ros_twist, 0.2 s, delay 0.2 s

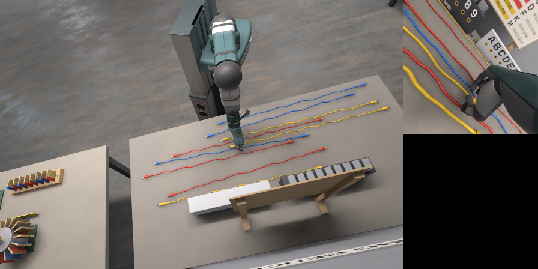R 198 -332 826, -11 -6 -99, 51 -86 0, 5, tips 18 32 107, 18 62 108, 6 44 74. Base. Camera 380 -789 2004, -30 35 -89, 93 33 -18

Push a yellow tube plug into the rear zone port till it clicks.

twist: {linear: {x: -0.001, y: -0.001, z: -0.017}, angular: {x: 0.01, y: -0.01, z: 0.01}}
gripper: {position: 0.006}
thumb: {thumb_x: 0.000, thumb_y: 0.000, thumb_z: 0.000}
index: {index_x: 0.000, index_y: 0.000, index_z: 0.000}
middle: {middle_x: 0.000, middle_y: 0.000, middle_z: 0.000}
cmd_vel: {linear: {x: 0.000, y: 0.000}, angular: {z: 0.00}}
